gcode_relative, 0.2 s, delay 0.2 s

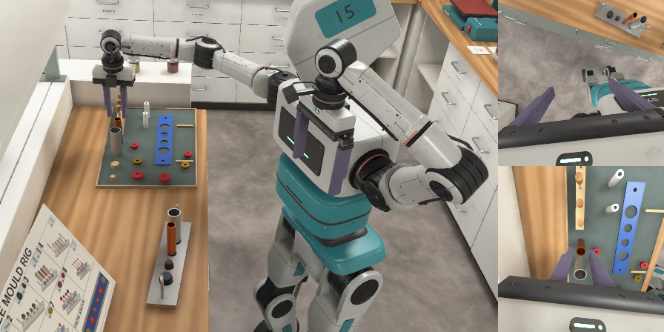R 428 -660 132, 0 0 -100, -86 50 0, 39. L 252 215 455, 0 0 -100, 0 -100 0, 128. Base. Camera 870 970 1169, -41 -69 -60, -88 47 7

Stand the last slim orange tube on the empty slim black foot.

T1 G91 G1 X-0.1 Y0.1 Z-14.1 A0.0 B0.0 C0.0 S0.0
